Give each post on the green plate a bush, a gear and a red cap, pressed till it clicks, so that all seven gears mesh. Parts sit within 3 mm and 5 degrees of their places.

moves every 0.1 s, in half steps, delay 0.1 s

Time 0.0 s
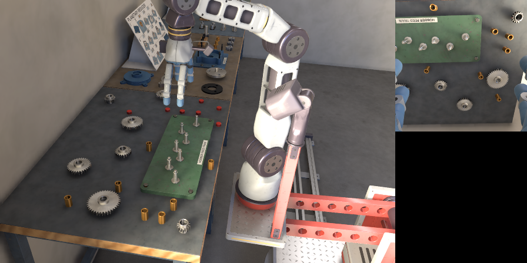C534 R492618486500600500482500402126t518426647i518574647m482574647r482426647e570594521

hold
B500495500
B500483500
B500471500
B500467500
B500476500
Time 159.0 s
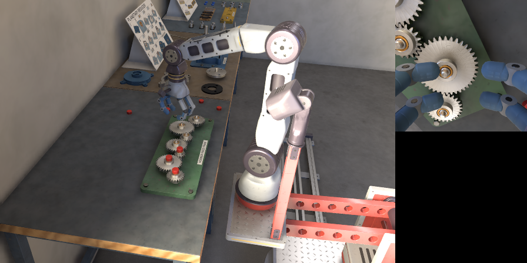C534 R486682558500600499419500559040t519472631i518528631m482528631r482472631e570594518

R479502604502474500500
R479500604502474500500
R478502602502476500500
R478502602502478502500
R480510600500478500500
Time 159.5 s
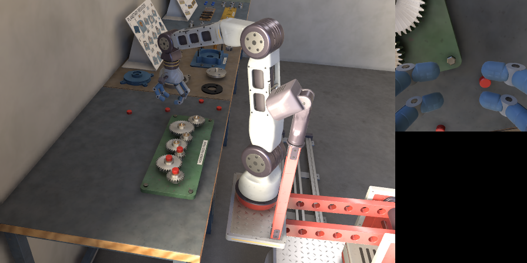C534 R481682587500600500408500538040t519472631i518528631m482528631r482472631e554596529

R483522591500480500500
R487546565502482500500
R493562535502486502500
R496560515502490502500
R499544504502494500500
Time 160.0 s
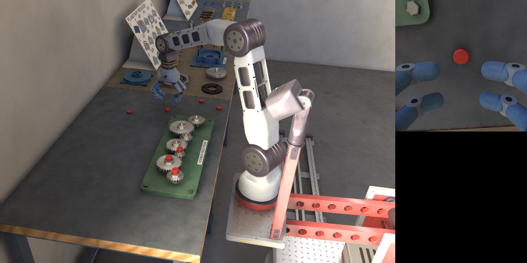C534 R477693604500600499403500523040t519472631i518528631m482528631r482472631e543600543

R500524500
hold
hold
R500520500t499502500i500498500m500498500r500502500
R500540500t499505500i500495500m500495500r500505500
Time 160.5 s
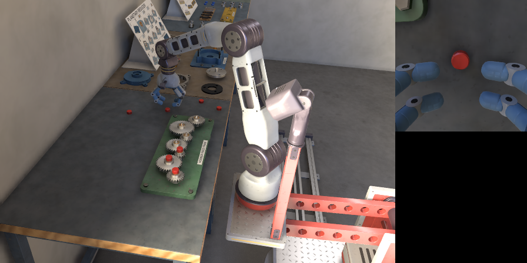C534 R477697605500600500402500521040t519472631i518528631m482528631r482472631e541601544

R500538500t500505500i500495500r500505500
R500522500i500495500m500495500r500505500
R500510500t500502500i500495500m500495500r500505500
Rt500502500i500495500m500495500r500505500
Rt500503500i500495500m500495500r500505500
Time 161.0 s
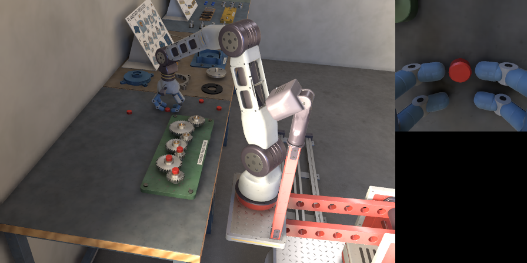C534 R477704605500600500402500521028t518477631i518521631m482521631r482479631e539602546

Rt500503500i500495500m500495500r500505500
Rt500504500i500495500m500495500r500505500
Rt500504500i500495500m500495500r500505500
Rt500499500i500499500m500495500r500505500
Rm500495500r500505500
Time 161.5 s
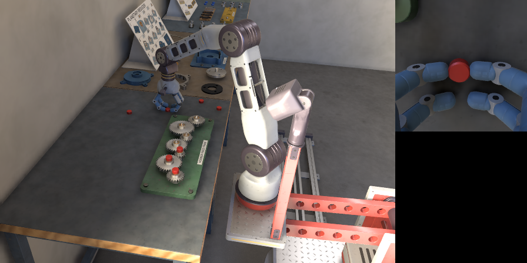C534 R477704605500600500402500521019t518481631i518516631m482514631r482486631e539602546

Ri500500499m500495500r500505500
Rm500495500r500505500
Rm500495500r500505500
Rt500504499i500497499m500498499r500502499
R500496500t500508497i500492496m500494495r500506495
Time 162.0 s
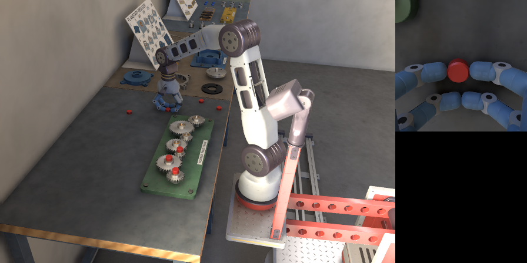C534 R477704605500600500402500521021t518479631i518516630m482507631r482493631e539602546

R499478496500496500500t500511495i500487493m500489492r500511492
R502458486500492500500t500511495i500485492m500488492r500512492
R504444461500486500500t500511495i500484492m500488493r500513493
R505442439500482500500
R507450420500476500500
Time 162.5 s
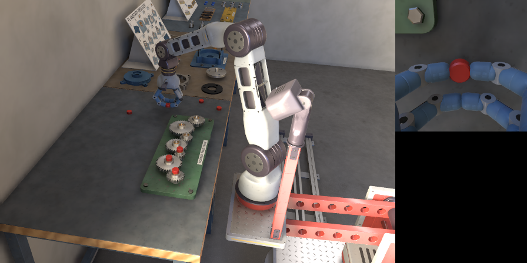C534 R478695599500600501401500513016t518483630i518515630m482506629r482494629e543600542

R509462410498472500500m500487492r500512492
R510472404498470500500
R508480402498470500500
R508488402500468500500
R510494402500468500500
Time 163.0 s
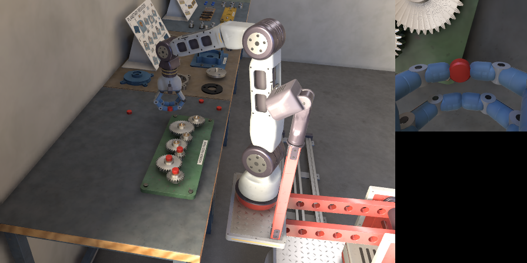C534 R480686574500600500401500486016t518483630i518515630m482506630r482495630e555595527

R510496400498468498500
R510498400498470498500
R510500400498472500500
R510500402498472500500
R507500412498476500500
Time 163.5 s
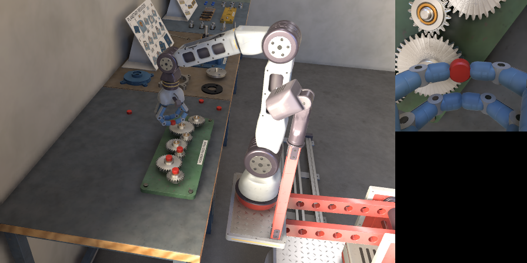C534 R483686546500600501409500459016t518483630i518515630m482506630r482495630e567594519

R507500424498482500500
R505500441498488500500
R502500459498494500500
R501502480
R501502494500498500500
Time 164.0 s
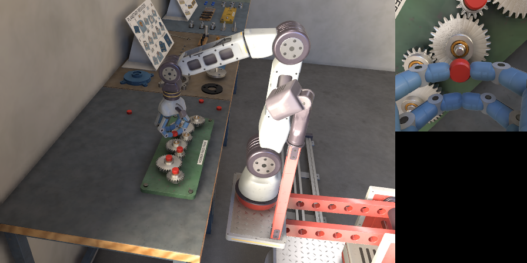C534 R484686530500600500415500447016t518483630i518515630m482506630r482495630e573595519

R500500500
hold
R500502500
R505510493
R510516486
R509516491
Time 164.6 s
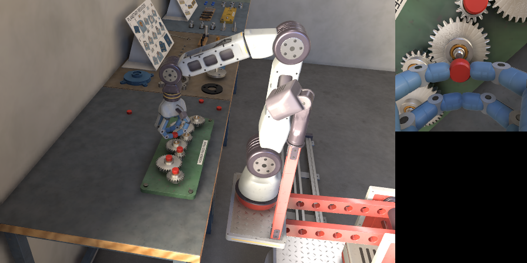C534 R485687529500600500415500447016t518483630i518515630m482506630r482495630e574595519

R504514497
R500512500
R500510500
R500508500
hold
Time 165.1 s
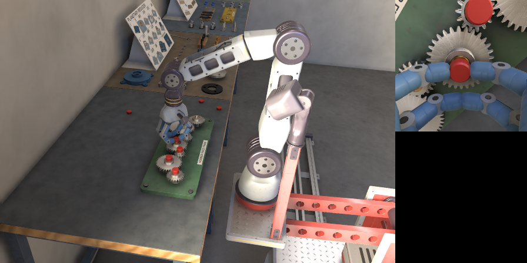C534 R486691528500600500415500447016t518483630i518515630m482506630r482495630e574595519

R500502500
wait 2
Rt500509496i500483491
Rt500507497i500487493m500490494r500509494
Rt500503499i500495498m500496498r500503498
Rt500500499i500500501m500500501r500500501
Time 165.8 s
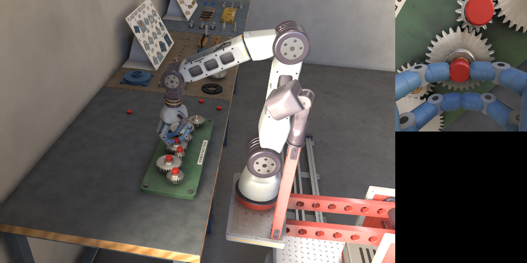C534 R486691528500600500415500447016t518483631i518515630m482506630r482495630e573595519

Rt500500499i500501500m500501500r500499500
Rt500499500m500501500
Rt500499500i500501499m500501499r500499499
Rt500497499i500503499m500503499r500497499
R500500500t500493501i500507500m500509500r500492500
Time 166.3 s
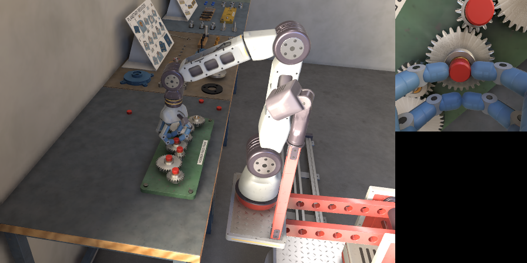C534 R486691528500600500415500447020t518481631i518517631m482508630r482493630e573595519

R500496500t500492500i500510500m500515501r500485501
R495480507t500491500i500511500m500516501r500483501
R486468518m500513501r500486501
R468474541500502500500t500498500i500503500r500492500
R451488566t500501501i500499500
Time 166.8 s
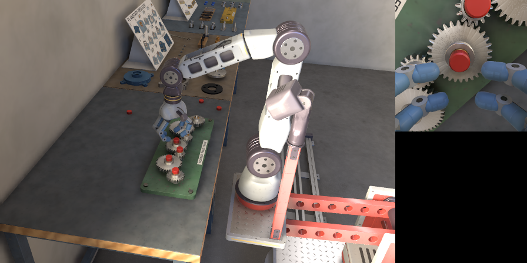C534 R484687530500600500415500447042t518471630i518529631m482524631r482476631e573595519

R441498579500502500500t500502500
R439500582500502500500
R439500580500502500500
R441500579502502500500
R441500581502504500500
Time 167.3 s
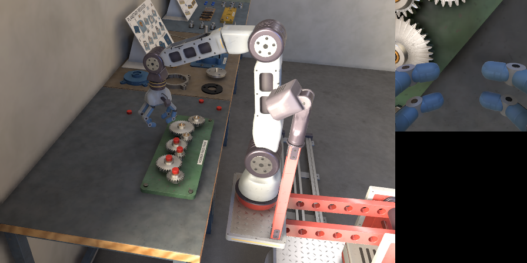C534 R469686550500600499414500448040t518472630i518528631m482528631r482472631e555595523

R439502582
R439502582500502502500
R439502580500502502500
R439502580
R439506582502502500500
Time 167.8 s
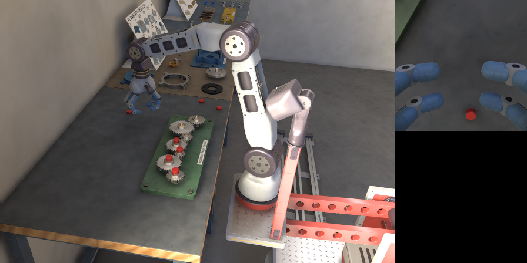C534 R453686572500600499413500451040t518472630i518528631m482528631r482472631e536600534

R441514581502504500500
R444524575
R451532566
R459538552500502502500
R475536534
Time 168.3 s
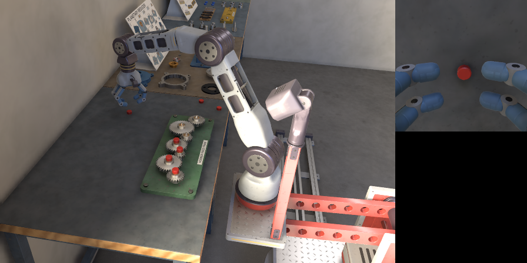C534 R437691592501600499412500452040t518472630i518528631m482528631r482472631e518611547

R486530518
R495518507
hold
hold
R500522498t500502500i500498500m500498500r500502500
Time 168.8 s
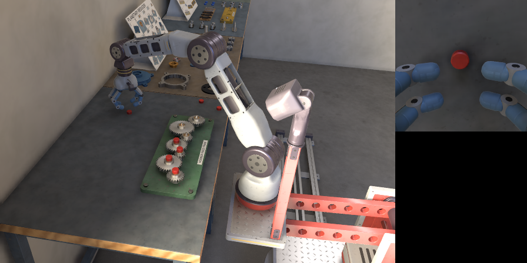C534 R434697598500600500412500453040t518472630i518528631m482528631r482472631e513615551

R500540500t500505500i500495500m500495500r500505500
R500538500m500495500
R502522500i500495500m500495500r500505500
Rt500502500i500495500m500495500r500505500
R500502500t500502500i500495500m500495500r500505500
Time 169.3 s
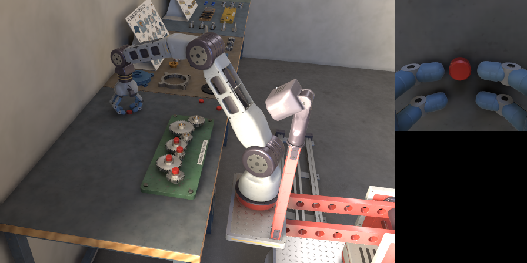C534 R434704598500600500412500453031t518477630i518524631m482523631r482477631e512616552

Rt500503500i500495500m500495500r500505500
Rt500503500i500495500m500495500r500505500
Rt500504500i500495500m500495500r500505500
Rt500504500i500495500m500495500r500505500
Rt500499500i500499500m500495500r500505500
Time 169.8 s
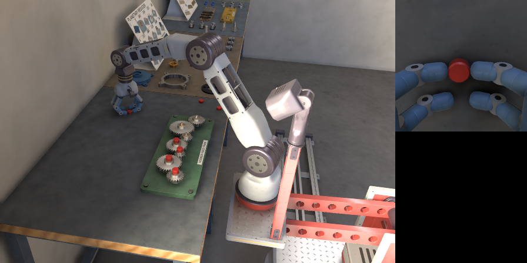C534 R434704598500600500412500453020t518480631i518517631m482516631r482484631e512616552

Rm500495500r500505500
Rm500495500r500505500
Rm500495500r500505500
Ri500501500m500495500r500505500
Rt500503499i500499499m500499499r500501499
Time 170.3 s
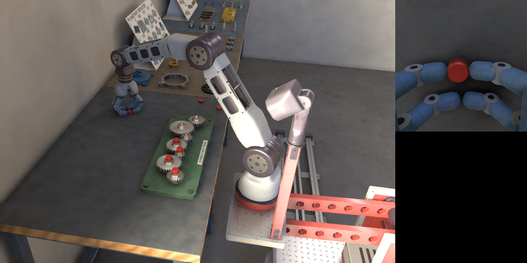C534 R434704598500600500412500453021t518479631i518516631m482509631r482491631e512616552

R500496500t500508498i500492497m500495497r500505497
R503476495t500511496i500487494m500490493r500510493
R512454488t500512495i500484491m500487491r500513491
R532442471t500510495m500488492r500512492
R552440452500502500500t500511495i500483491m500487492r500513492
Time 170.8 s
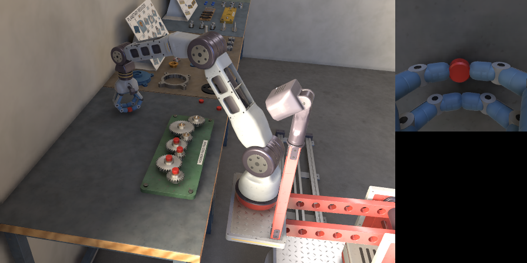C534 R435699596500600500412500453016t518483630i518515630m482506629r482494629e514614550

R566448440
R573462435500502498500
R577474430500504498500
R576482428
R578490428500504500500
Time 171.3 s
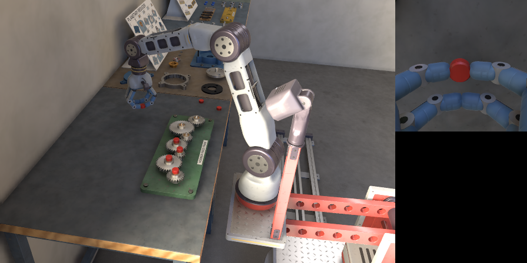C534 R452687580500600500411500455016t518483631i518515631m482506629r482494629e533602537

R578494428
R578496428
R578500428498502498500
R578500428498504498500
R577498430
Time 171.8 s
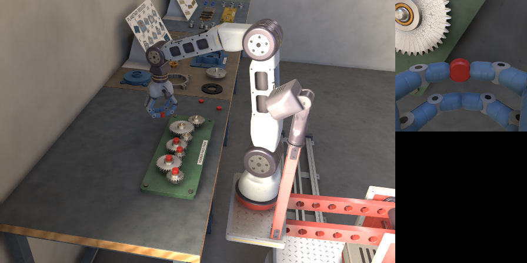C534 R474686561499600500410500457016t518483631i518515631m482506629r482494629e556595524

R571498435
R564500442500502498500
R548502455
R532502469
R516502486
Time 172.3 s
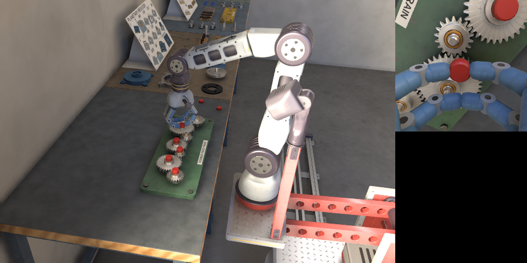C534 R492686544500600501409500459016t518483631i518515631m482506629r482494629e577595516

R505500495
hold
hold
R503508493
R508516487500500502500
